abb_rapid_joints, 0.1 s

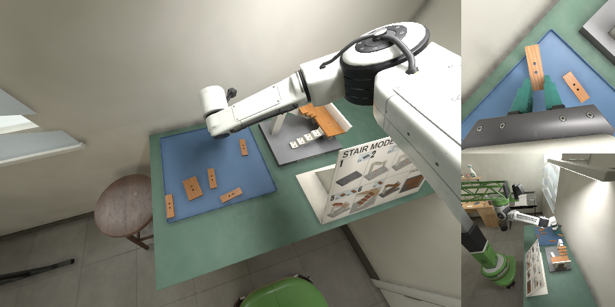R joints 25 85 -124 95 56 -68 -58, 925 65 91, 34 -24 -91, -59 -81 -1, 24. Torso joints 568. Base. Head -17 60. Camera 506 175 612, 48 -15 -87, -29 -96 0
MoveAbsJ [25.4,85.0,-123.6,94.6,56.0,-67.6,-58.4], vmax, fine, tool0;
g_MoveTo 24.4;
Set_torso [567.6];
Set_base [0.0,0.0,0.0];
Set_head [-17.2,60.1];

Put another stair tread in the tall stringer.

MoveAbsJ [31.6,91.4,-122.7,103.3,57.7,-66.3,-63.4], vmax, fine, tool0;
g_MoveTo 16.3;
